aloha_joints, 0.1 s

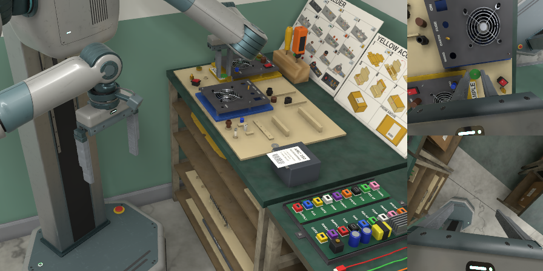R joints 67 49 -68 129 -100 102 -104, 468 -231 300, 0 0 -100, 0 -100 0, 128. L joints 55 21 122 113 -54 -88 8, 126 638 76, 0 0 -100, -47 -88 0, 32. Torso joints 838. Base. Camera 1229 -819 1027, -52 64 -57, 77 64 1
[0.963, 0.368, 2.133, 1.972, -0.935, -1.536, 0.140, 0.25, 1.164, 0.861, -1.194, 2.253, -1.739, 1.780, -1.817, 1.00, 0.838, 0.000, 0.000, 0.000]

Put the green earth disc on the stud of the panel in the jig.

[1.067, 0.286, 2.055, 1.951, -0.999, -1.478, 0.269, 0.19, 1.164, 0.862, -1.194, 2.254, -1.739, 1.779, -1.817, 1.00, 0.838, 0.000, 0.000, 0.000]
